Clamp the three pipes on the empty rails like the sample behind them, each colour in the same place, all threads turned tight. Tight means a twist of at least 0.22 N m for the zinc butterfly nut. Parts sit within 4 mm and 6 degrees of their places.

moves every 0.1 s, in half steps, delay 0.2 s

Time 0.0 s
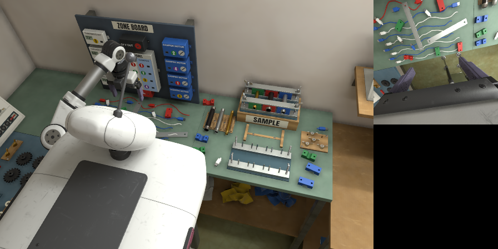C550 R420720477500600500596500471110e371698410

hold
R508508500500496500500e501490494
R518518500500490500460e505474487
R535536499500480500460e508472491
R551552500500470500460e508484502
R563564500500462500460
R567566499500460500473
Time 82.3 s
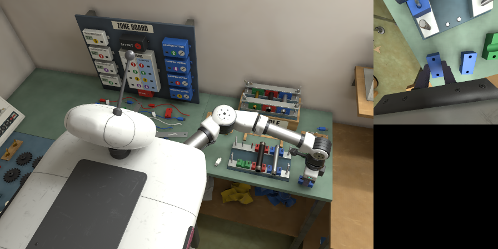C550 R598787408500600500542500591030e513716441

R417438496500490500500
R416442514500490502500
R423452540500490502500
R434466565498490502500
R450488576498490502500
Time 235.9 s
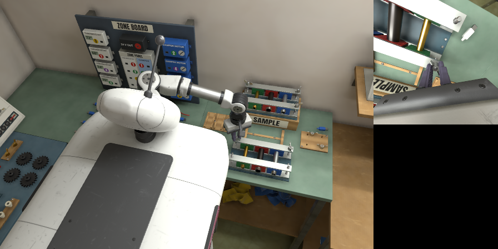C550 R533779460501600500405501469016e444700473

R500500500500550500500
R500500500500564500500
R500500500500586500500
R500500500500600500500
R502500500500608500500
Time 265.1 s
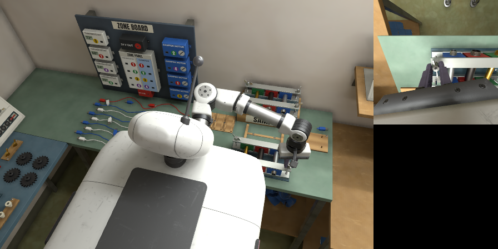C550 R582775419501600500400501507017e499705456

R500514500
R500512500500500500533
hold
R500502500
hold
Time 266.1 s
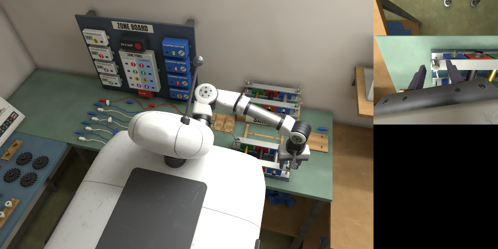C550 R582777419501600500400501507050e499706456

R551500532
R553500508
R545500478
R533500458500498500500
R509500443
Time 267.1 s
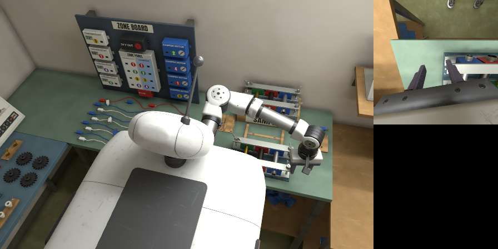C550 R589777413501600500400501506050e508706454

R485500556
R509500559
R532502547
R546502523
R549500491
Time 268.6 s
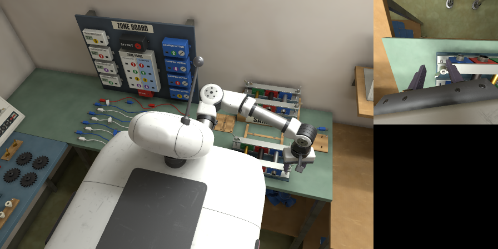C550 R585777418500600500400500504050e502706455

R542500533
R551500500
R546500474500498498500
R528500450
R506500440
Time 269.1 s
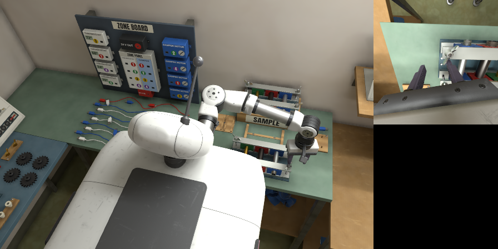C550 R594777423500600499400500503051e508707454

R480500445
R460500464
R450500496500498500500
R453498523
R469500545e457506512
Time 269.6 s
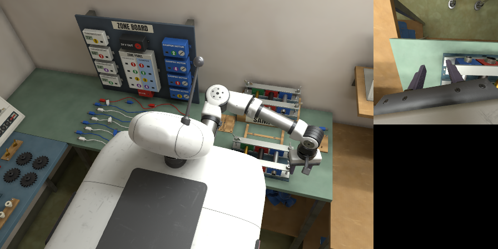C550 R589777413501600500400501503050e507705454

R491500557e469512510
R517500556
R536500544
R549500512
R548500483500498500500
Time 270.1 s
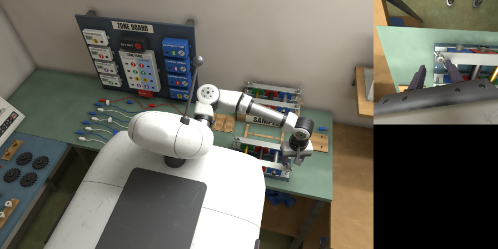C550 R588777425501600499400501502050e502707456

R535500456
R516500442
R489500443
R466500455
R452500482500498500500
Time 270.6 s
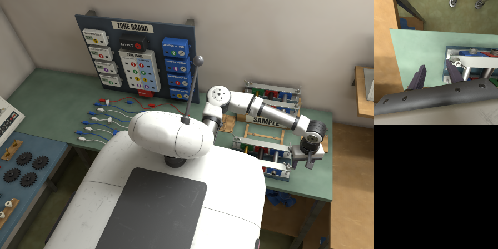C550 R594777415501600500400501501050e511707453

R451500511
R462500537
R481500557
R506500560
R523500549
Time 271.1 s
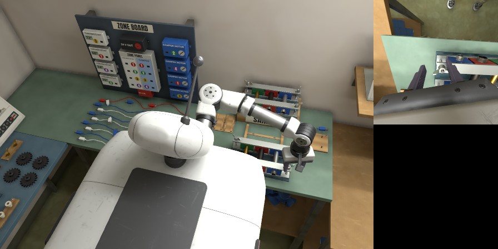C550 R585777419501600500400501500050e502706456

R507502516
R482504486502502500500
R469506469502514500500
R476506467500526500500
R488504477498522500500
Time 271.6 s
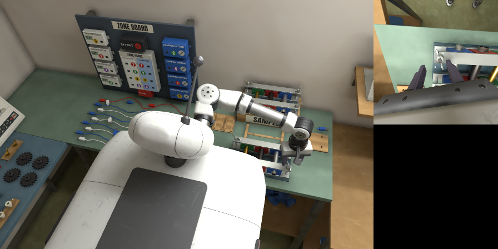C550 R583778421500600500400500507050e500706456

R496502491500510500500
R498500500500502500500
R500500500500500500460
R500500500500500500460
R500500500500500500460
hold
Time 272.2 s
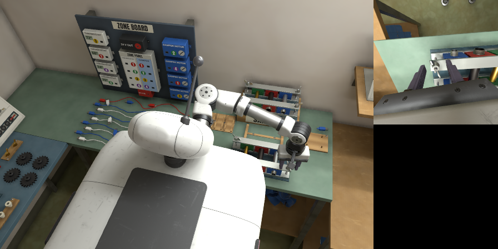C550 R582779419501600500401501514050e499706456

R500500500500500500460
R500500500500500500471
hold
hold
hold
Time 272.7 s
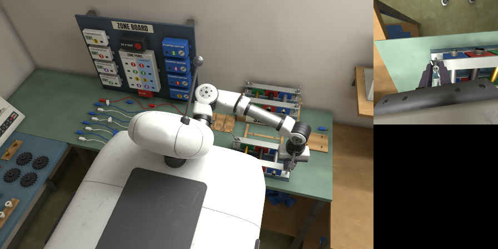C550 R582778419500600500401500514017e499706456

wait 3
R500500500500516500505
R500500500500534500500
R500500500500554500500e499518504
R502500500500570500500
R502500500500592500500
R502500500500608500500
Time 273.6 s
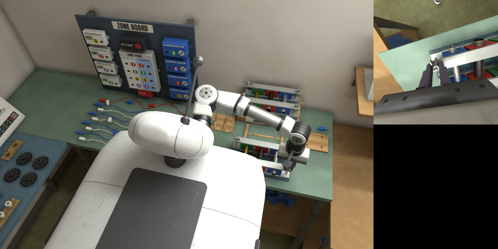C550 R582779419500600500412500547017e499709457

R502500500500616500500
R502500500498618500500
R502500498498618500500
R500500498498620498500
R500500498500620498500
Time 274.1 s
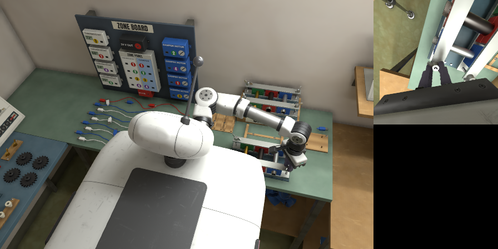C550 R582779419500600500490500599018e500713458

R500500498500622500500
R500500498500624500500
R500500498500622500500
R500500498500610500505
R500500498500594500505
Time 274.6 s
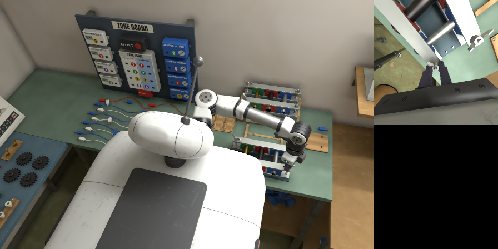C550 R582779419500600500578500563020e499717458

R500500498498576500500
R500500498500562500505
R500500500500552500500
R500500500500544500505
R500500500500538500500
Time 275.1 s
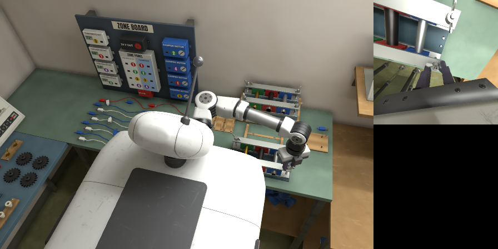C550 R582779419500600500599500516026e499718458

R500500500500532500505
R500500500500526500500
hold
hold
R500500500500518500505
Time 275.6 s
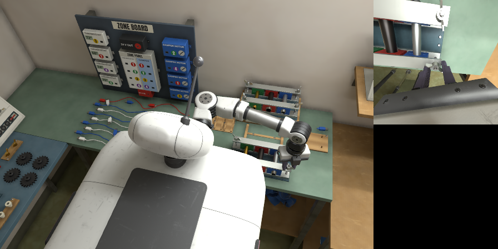C550 R582779419500600500600500504029e499719458

R500500500500516500506
R500500500500520500500
R500500502500528500500
R500500502500534500506
R500500502500538500500
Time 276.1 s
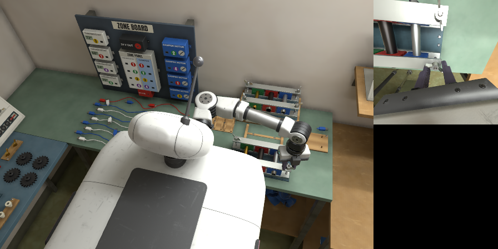C550 R582779419500600500600500499030e499719458

R500500502500540500506
R500500502500542500500e502512500
R500500502500542500506
R500500502500538498500
R500500502500534498506
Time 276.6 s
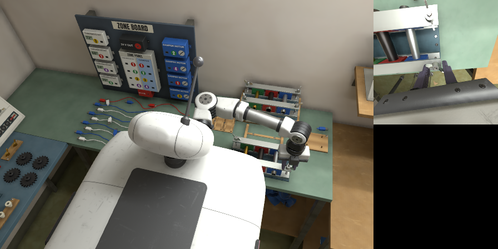C550 R582779419500600499598500480033e499720458

R500500502500530500500
R500500500500528500506
hold
hold
hold
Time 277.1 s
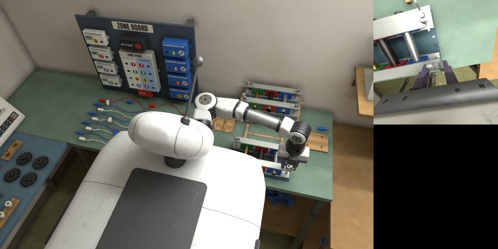C550 R582779419500600500596500472035e499720459

R502500500500526500490
R502500500500534500500
R502500498500536500500
R502500498500534500500
hold
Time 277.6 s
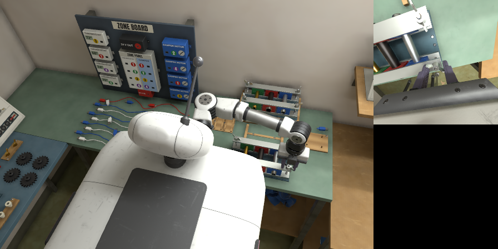C550 R582779419500600499594500465035e499721459

R502500500500526498500
hold
R502500500500524500500
R502500498500524500500
hold
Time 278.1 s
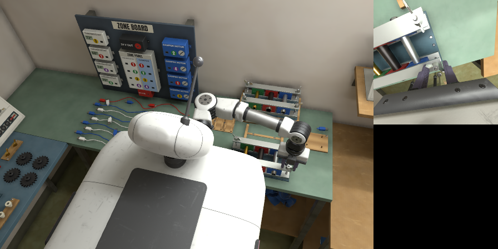C550 R582779419500600500592500461035e499721459

hold
R502500498500524500500
hold
R502500498500524500500
hold
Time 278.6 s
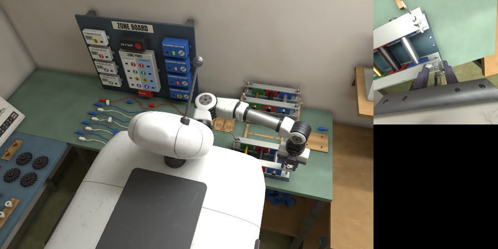C550 R582779419500600499591500459035e499721459

R502500498500524498500
hold
R502500498500524500500
R502500498500524500500
hold
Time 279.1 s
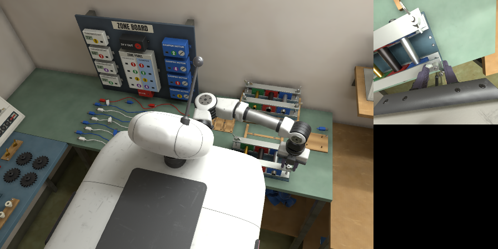C550 R582779419500600500590500457035e499721459

R502500498500524500500
R502500498500524500500
hold
R502500498500524498500
hold
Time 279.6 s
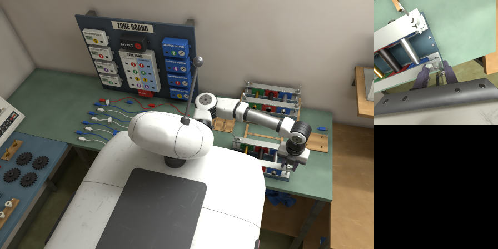C550 R582779419500600500589500455035e500721459

R502500498500524500500
R502500498500524500500
R502500498500524500500
hold
hold
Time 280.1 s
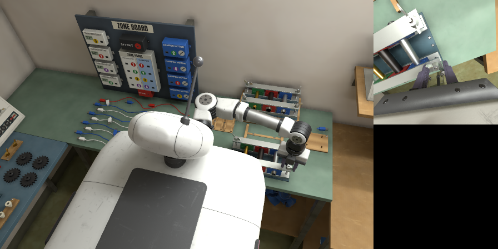C550 R582779419500600500588500453035e500721459

hold
R502500498500526498500
R502500498500530498500
R502500498500530500500
R502500498500528500500
R502500498500528500500
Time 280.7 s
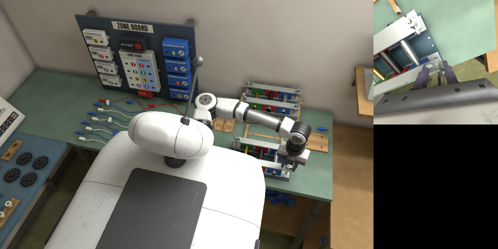C550 R582779419500600500586500450035e500721459

hold
R502500498500526500500
R502500498500526498500
R502500498500528498500
hold
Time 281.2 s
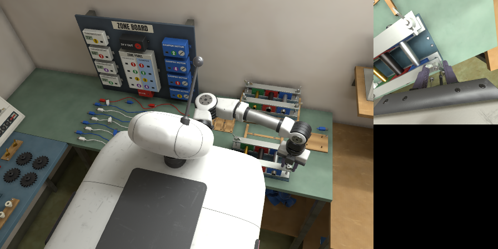C550 R582779419500600500585500447035e500721459

R502500498500526500500
R502500498500526500500
R502500498500528500500
hold
R502500498500528500500
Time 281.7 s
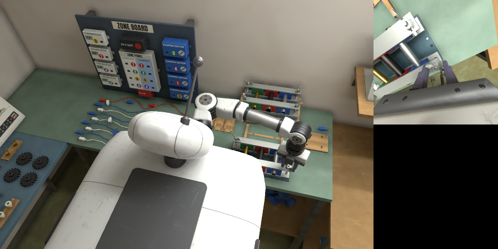C550 R582779419500600500583500444035e500721459

hold
R502500498500526498500
R502500498500526498500
R502500498500528500500
R502500498500528500500
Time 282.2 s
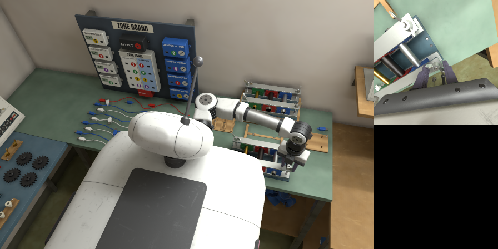C550 R582779419500600500581500442035e499721459

R502500498500528500500
hold
R502500498500528500500
R502500498500528498500
R502500498500528498500
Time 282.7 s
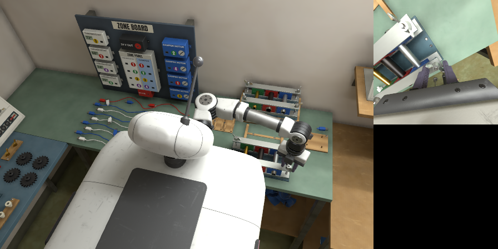C550 R582779419500600500580500439035e500721459

R502500498500528500500
hold
hold
hold
hold
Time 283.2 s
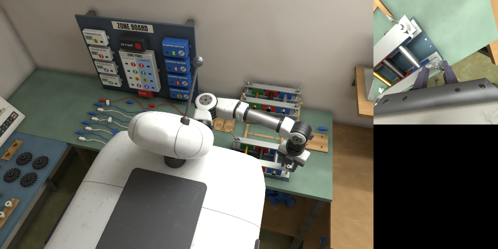C550 R582779419500600500578500437035e500721459

R502500498500526498500
R502500498500528498500
R500500498500528500500
R500500498500528500500
R502500498500528500500
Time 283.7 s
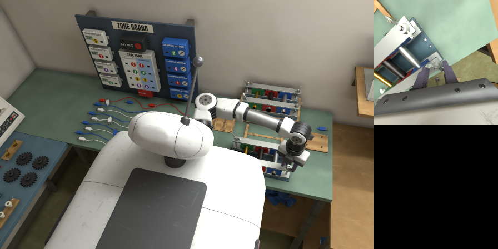C550 R582779419500600500576500435035e500721459

R502500498500528500500
R502500498500528500500
R500500498500530498500
hold
R500500498500528500500
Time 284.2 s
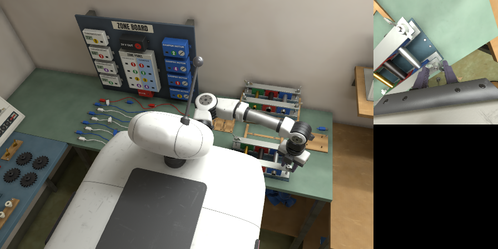C550 R582779419500600500574500433035e500721459

R500500498500528500500
R500500498500528500500
R500500498500530500500
hold
R500500498500530500500
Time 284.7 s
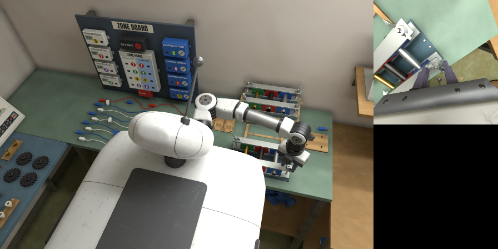C550 R582779419500600500572500431035e499721459

hold
R500500498500528500500
R500500498500528500500
R500500498500530500500
hold
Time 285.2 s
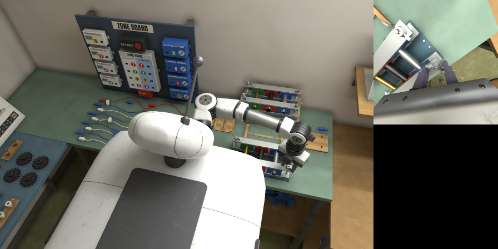C550 R582779419500600500570500429035e499721459

R500500498500528500500
R500500498500528500500
R500500498498530500500
hold
R500500498500528500500
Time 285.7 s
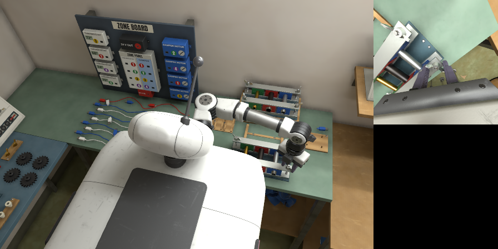C550 R582779419500600500568500427035e500721459

R500500498500528500500
hold
hold
hold
R500500498498526500500
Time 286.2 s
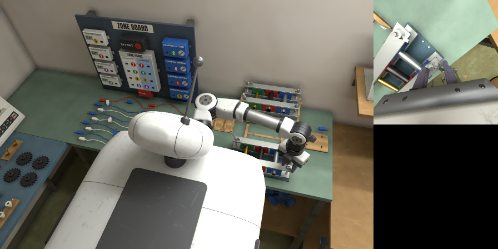C550 R582779419500600500566500425035e500721459

R500500498498528500500
R500500498498528500500
R500500498498528500500
R500500498498528500500
R500500498498528500500
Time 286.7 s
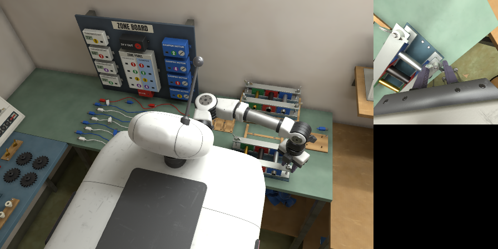C550 R582779419500600500564500423035e500721459

R500500498498528500500
R500500498500528500500
R500500498500528500500
R500500498500528500500
R500500498500528500500
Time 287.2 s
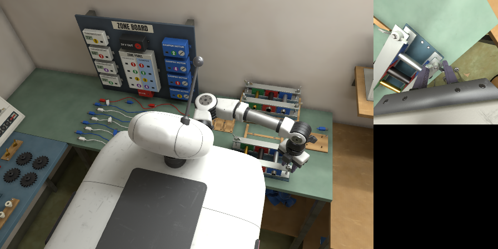C550 R582779419500600500562500422035e500721459

R500500498500528500500
R500500498500528500500
R500500498500528500500
R500500498498528500500
R500500498498528500500
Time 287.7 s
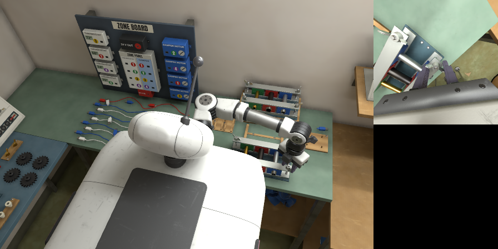C550 R582779419500600500560500420035e500721459

R500500498498528500500
R500500498500528500500
R500500498500528500500
R500500498500528500500
R500500498500528500500
